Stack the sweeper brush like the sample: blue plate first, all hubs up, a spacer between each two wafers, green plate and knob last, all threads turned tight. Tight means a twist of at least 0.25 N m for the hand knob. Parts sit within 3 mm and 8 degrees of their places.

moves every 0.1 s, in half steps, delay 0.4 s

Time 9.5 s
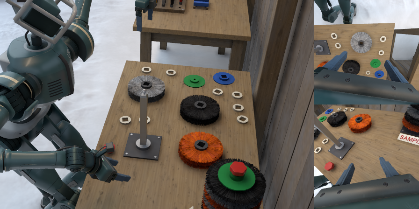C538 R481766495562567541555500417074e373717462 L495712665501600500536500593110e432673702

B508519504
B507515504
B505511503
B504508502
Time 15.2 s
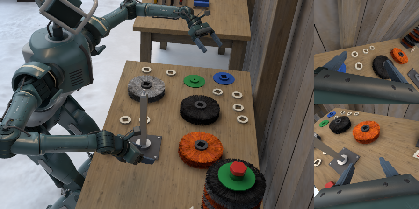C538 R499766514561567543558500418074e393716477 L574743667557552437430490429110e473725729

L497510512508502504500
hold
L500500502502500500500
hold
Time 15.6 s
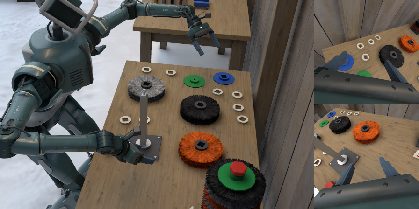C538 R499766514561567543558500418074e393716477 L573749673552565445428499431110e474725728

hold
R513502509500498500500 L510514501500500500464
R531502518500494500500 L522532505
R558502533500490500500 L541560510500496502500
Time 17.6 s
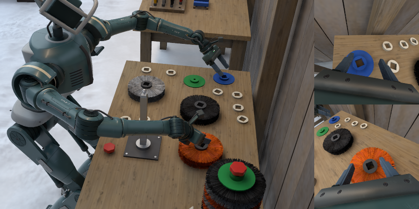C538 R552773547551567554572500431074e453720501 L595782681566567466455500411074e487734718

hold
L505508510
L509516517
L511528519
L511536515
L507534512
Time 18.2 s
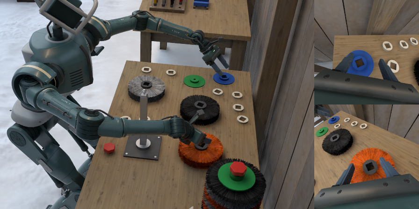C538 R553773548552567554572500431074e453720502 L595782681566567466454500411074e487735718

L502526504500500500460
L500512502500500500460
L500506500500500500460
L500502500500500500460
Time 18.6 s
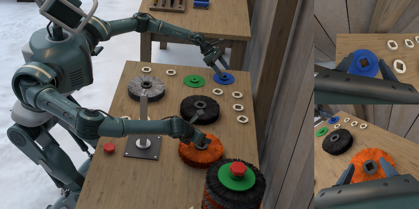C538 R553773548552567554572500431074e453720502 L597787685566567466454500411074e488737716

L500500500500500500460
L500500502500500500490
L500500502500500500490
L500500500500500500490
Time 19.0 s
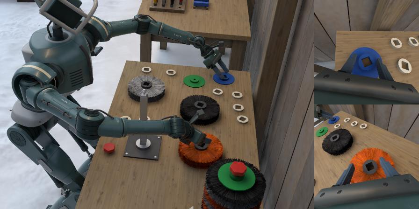C538 R553773548552567554572500431074e453720502 L597791685566567466454499411053e489738715

hold
hold
hold
hold
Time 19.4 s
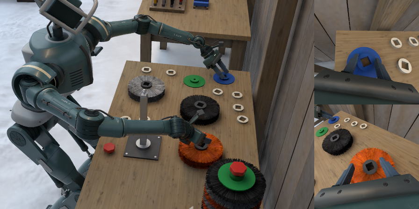C538 R553773548552567554572500431074e453720502 L597791685566567466454499411048e489739715

hold
L496486492
L487470483
L476446463500502498500
L463434444
L454428431500504500500
L447430425
L447434423500504500500e489474513
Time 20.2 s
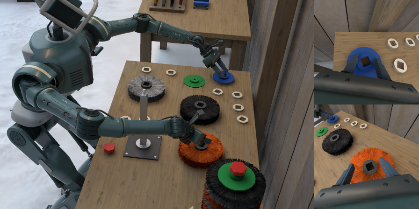C538 R553773548551567554572500431074e453720502 L596787683566567466454500411048e488737716

L447438421500504500500e494478506
L447438421500504500500e500480502
L445442421e504486498
L445442419498504500500
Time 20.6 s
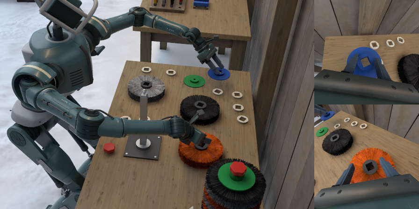C538 R553773548551567554572500431074e453720502 L584771666565567464452500412048e483730722

L443444417
L443444417500504500500
L443446419500504500500
L443446419500504500500
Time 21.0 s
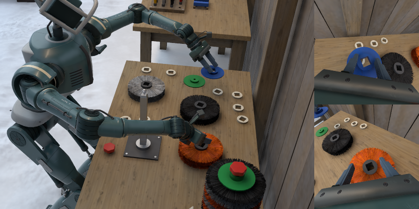C538 R553773548551567554572500431074e453720502 L575760652565567464451500413048e483727722

L443446419500504500500
L441448419500504502500
L441448417500504500500
L441450417500504500500e539470450
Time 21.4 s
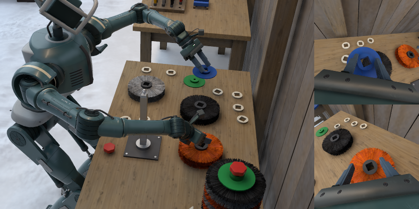C538 R553773548551567554572500431074e453720502 L563749635564567462448500414048e487725719

L439452417500504500500
L437452418500504500500
L439454419500504500500
L437454418498506500500
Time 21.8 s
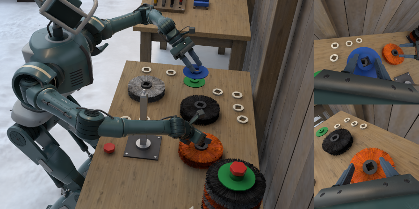C538 R553773548552567554572500431074e453720502 L551738617563567460446500416048e495722710

L437458418
L435458420500504500500
L433458420500506500500
L431460418500506500500e509452411
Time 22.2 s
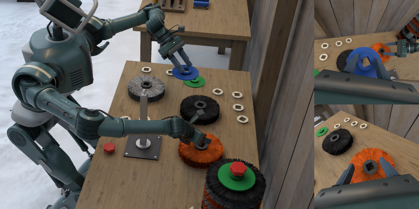C538 R553773548551567554572500431074e453720502 L538728600562567459444500417048e503715696

L429466418500506500500e501450410
L427470420500506500500
L423474422500506500500
L420482429498508500500
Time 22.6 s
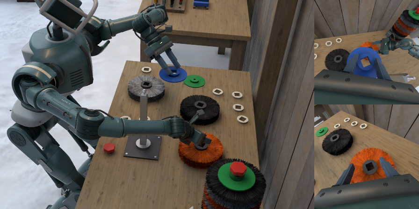C538 R553773548551567554572500431074e453720502 L522718581560567456441500419048e508705674

L418494437498510500500
L437504458500508500500
L459510476
L479508491500502500500
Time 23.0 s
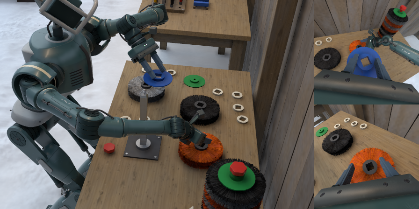C538 R553773548551567554572500431074e453720502 L508713566558567454438500422048e507698659

hold
hold
hold
hold
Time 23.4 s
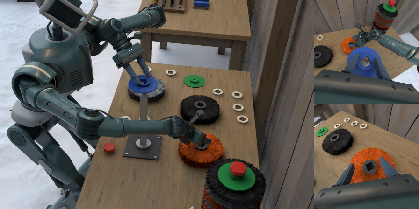C538 R553773548552567554572500431074e453720502 L496714558556567452435500424048e504694647

R504510502 L504510494
R508522504 L507524488
R510536503 L509540485
R508542504 L507546490
R506538502 L502554494
R502526500500502500460 L500560498
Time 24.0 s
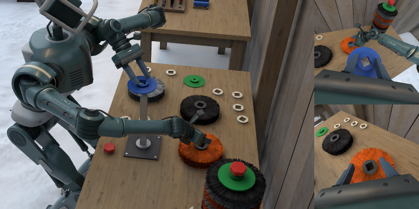C538 R553773548552567554572500431074e453720502 L496715557556567451434500425048e504695647

R500514500500502500460 L498574500
R500506502500500500460 L500590502
R500500500500500500460 L498600500
R500500500500500500460 L498604500
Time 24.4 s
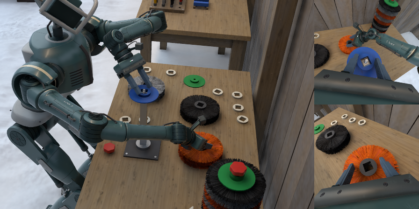C538 R555781548551567554572500431074e455726504 L498725555556567451434500425048e506700645

R500500500500500500490 L498604500e508550498
R500500500500500500490 L498604502500500502500e504554494
R500500500500500500490 L498604500e504554496
Re500504500 L498604500e500556492
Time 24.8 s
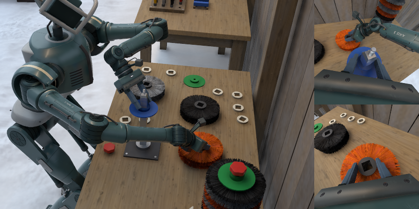C538 R555783548552567554572500430053e456727504 L498743555556567451434500425048e508709645

L498596500e498552492
L498582500
L498560500
L498536500
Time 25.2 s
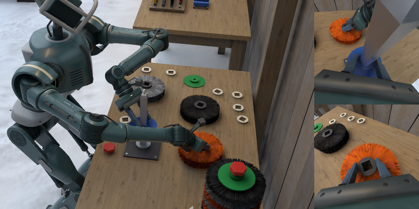C538 R555783548552567554572500430052e456727504 L498765555556567451434500425048e509721643

L498516500
hold
hold
hold
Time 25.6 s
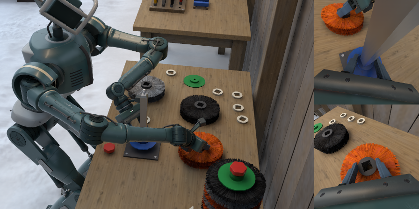C538 R555783548552567554572500430052e455727504 L498783555556567451434500425048e509731642

R494484500500498500500 L498498500500500500526
R486462503500496500500
R476430503500494500500e483448481
R468408504500492500500 L500496502
R466392504500490500500 L494486506500506500500
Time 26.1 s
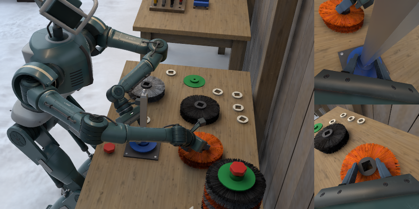C538 R555783548552567554572500430052e455727504 L498785555556567451434500425048e509732642

R464392504500490500500 L487470515500516500500
R466390504500490500500 L484442531500530500500
R464388504500488500500 L483422547500544500500
R464388504500486500500 L490420565500554500500e508428642
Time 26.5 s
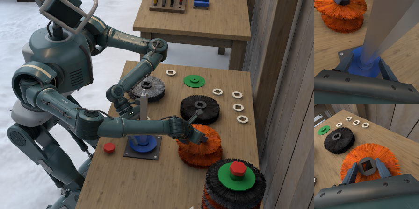C538 R550770549550567556574500433052e452718501 L498785555556567451434500425074e509732642

R462388502500486500500 L499430578500558500500e490432665
R456392503500486500500 L503448582500556500500e472442668
R450396501500484500500 L503466578498554500500e457456651
R438406502500482500500 L498484566498548500500e455470617
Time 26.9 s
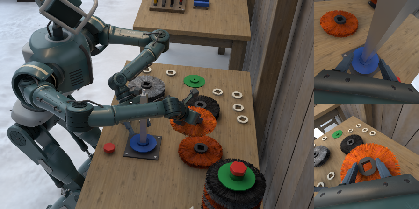C538 R543748550545567559579500439052e446707497 L494774561545567441420500440074e511724654

R424416504500480502500 L493498556500542500500e459478585
R404442508500480502500e446476475 L487510549500538500500e463488560
R390466510500480500500e434488466 L481518543500536500500e473500546
R389496513500482500500e430504460 L468530538500534500500e482516535
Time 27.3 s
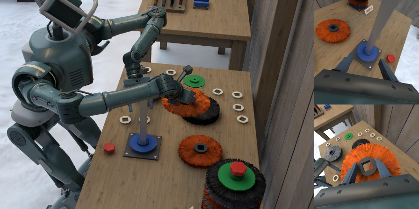C538 R534725550539567563585500448052e441698496 L494763578518567428403500476074e506712687

R397514514500486500500e434514462 L458542535500536498500e488528527
R420520511502490502500e448516471 L440558532500538500500e497536514
R446516507502492502500 L427568526500538500500e504540502
R474510504 L439556516500530500500e510530491
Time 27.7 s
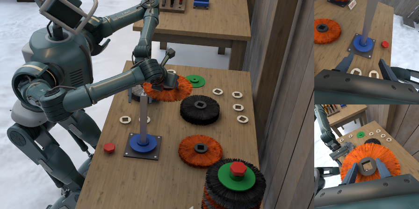C538 R515712552530567568592500460052e430693491 L492764589497567426400499504074e499709702

R492504502 L458538506500518500500
L478518501500508498500
hold
hold
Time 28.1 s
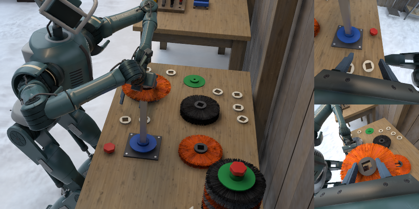C538 R498715554524567570595500467052e419696485 L480775595478567429404499529074e498716705

hold
hold
R500514506 L502508500500506500500
R499532512500502500500 L504520498500510500500
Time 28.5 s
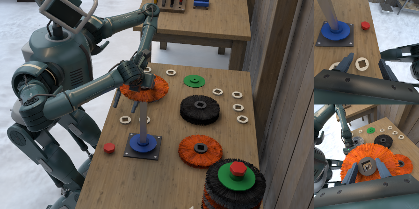C538 R497715554524567571595500468052e418696485 L474781596472567431407500537074e499719704

R499548510 L508540496500512502500
R500554506 L508552496500514502500
R500564504 L504548498
R500572502 L502532500500504498460
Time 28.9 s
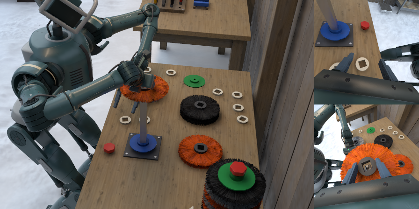C538 R497717555524567571595500468052e418696485 L475782596471567432408500540074e499719704

R500590498 L500518500500500498460
R500606498e500534492 L502508500500500500460
R500614498 L500502500500500500460
R500612500 L500500500500500500460
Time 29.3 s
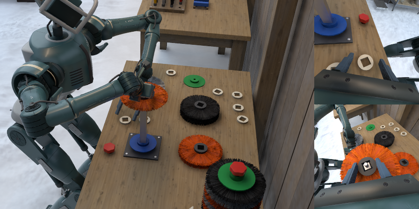C538 R497729557524567570594500467052e418701483 L476791595465567435412499547074e501726701

R500612500 L500498500500500500490
R500612500 L500500500500500500490
R500608500e516538501 L500500500500500500490
R500596500
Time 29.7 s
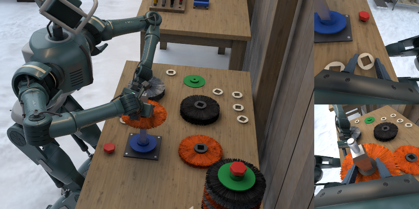C538 R497751557524567570595500467052e418708481 L476793595465567435412500547048e501727700

R500570498
R500542498
R500518500
R500506500
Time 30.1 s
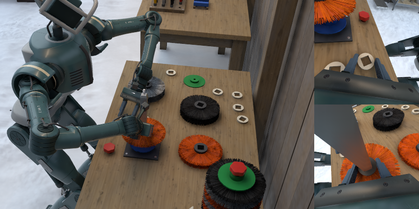C538 R497775557524567570595500467052e421717481 L476793595465567435412500547048e501727700

hold
hold
R500500500500500500522 L504484496500494500500
Re500502500 L507466490500486500500e502466498
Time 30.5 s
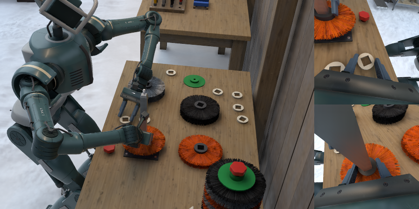C538 R497783557524567570595500467052e423722481 L476793595465567435412500547048e501727700

R500498500 L513446481500478500500
R500498498 L517430477500470500500
R497492486 L519422475500466500500
R492482468 L521416475500464500500
R491466442 L524410473500462502500e496458494
